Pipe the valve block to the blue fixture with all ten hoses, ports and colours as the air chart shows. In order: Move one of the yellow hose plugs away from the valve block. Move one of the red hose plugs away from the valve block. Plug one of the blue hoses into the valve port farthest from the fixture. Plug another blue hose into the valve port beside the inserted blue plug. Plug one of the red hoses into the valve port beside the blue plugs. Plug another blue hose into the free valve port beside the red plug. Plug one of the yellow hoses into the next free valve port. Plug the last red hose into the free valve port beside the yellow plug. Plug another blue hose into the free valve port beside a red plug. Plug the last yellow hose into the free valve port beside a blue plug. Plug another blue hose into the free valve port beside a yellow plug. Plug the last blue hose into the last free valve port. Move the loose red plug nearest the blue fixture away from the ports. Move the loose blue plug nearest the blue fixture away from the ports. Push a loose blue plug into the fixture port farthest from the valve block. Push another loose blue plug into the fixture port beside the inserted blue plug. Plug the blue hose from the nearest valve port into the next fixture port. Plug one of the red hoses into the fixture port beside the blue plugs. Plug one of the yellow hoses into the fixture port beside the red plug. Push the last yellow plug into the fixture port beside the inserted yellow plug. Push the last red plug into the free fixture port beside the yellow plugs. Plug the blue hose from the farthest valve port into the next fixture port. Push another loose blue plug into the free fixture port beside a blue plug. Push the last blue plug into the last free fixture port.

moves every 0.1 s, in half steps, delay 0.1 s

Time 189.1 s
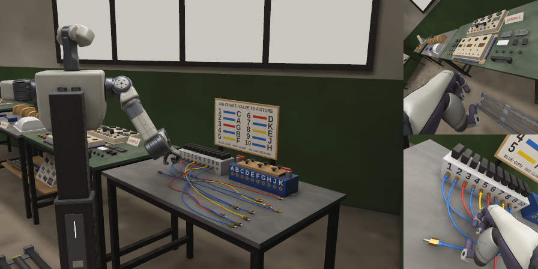C513 R451669772486599508578506562016t517525606i517569608m506543574r490541566l479539560e448614669 L268605791500600500516500401016t517475606i517432607m506456574r490460566l479461560e210551710

R452508507501474488500
R472502504502484494500
hold
hold
R502502501
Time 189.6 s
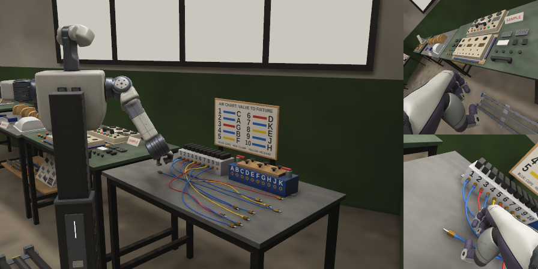C513 R443670773493599507567500574016t517525606i517569608m506543574r490541566l479539560e448615669 L268605791500600500516500401016t517475606i517432607m506456574r490460566l479461560e210551710

R499506502
R486526513
R473548521
R474556524
R481552517
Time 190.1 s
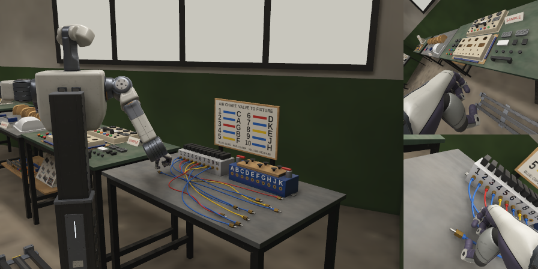C513 R439677776492599507567500574016t517525606i517569608m506543574r490541566l479539560e444618672 L268605791500600500516500401016t517475606i517432607m506456574r490460566l479461560e210551709

R489544509
R498534501t501505500i501495500
R501520498
hold
R501506498498500499500i500495500
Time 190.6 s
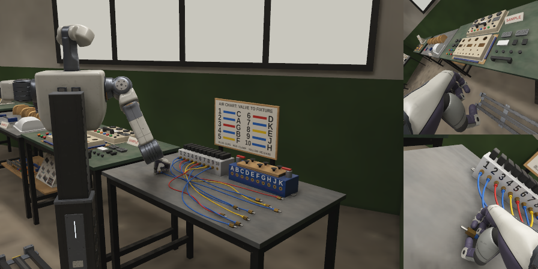C513 R437685778492599508567499574010t518529606i518565607m506543574r490541566l479539560e440622675 L267605791500600500516500401016t517475606i517432607m506456574r490460566l479461560e210551710

Re508498502
Rt500502501i500496501
Rt500503501i501496501
Ri501496501
Rt500503498i501496498r500500499
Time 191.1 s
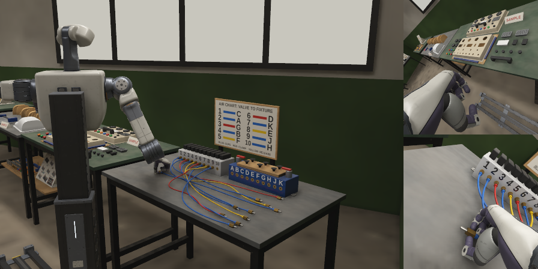C513 R438685778492599507567500574006t518531606i518560608m506543574r490541566l479539560e441622675 L268605791500600500516500401016t517475606i517432607m506456574r490460566l479461560e210552709

Rt501514493i502487492m500500498r500500497l500500498
Rt502523486i504479484m500500497l501500497
Rt503525485i505478484m500500497r500500497
Rt504526484i505478485m500500497r500500497l501501497
Rt504525485i505478487m500500497r500500497
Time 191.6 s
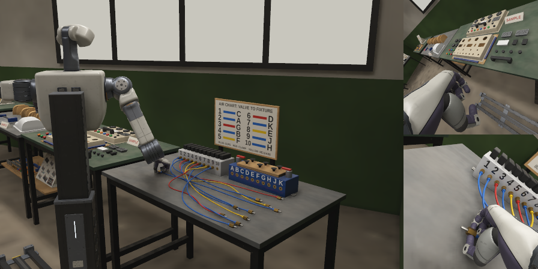C513 R437686778492599507567500574001t518534604i519557605m506543571r490541563l479539557e440622675 L267605791500600500516500401016t517475606i517432607m506456574r490460566l479461560e210552709

R502504501m500500497r500500497l500500498
Ri505478485m500500497r500500497l500500498
hold
R502502501m500500497r500501497l500501498
R502490501
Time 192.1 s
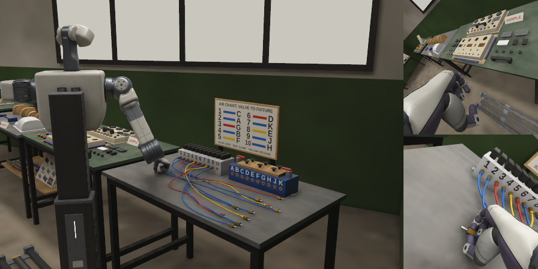C513 R437686778492599507567500574001t518535605i519557606m507544567r490541559l479540554e440622675 L267605791500600500516500401016t517475606i517432607m506456574r490460566l479461560e210552709

R502474501500502500500
R502458501501512504500t503525482m500501498r500501498l500501498
R501448498500522508500
R507444496499534512500
R521446491499544516500
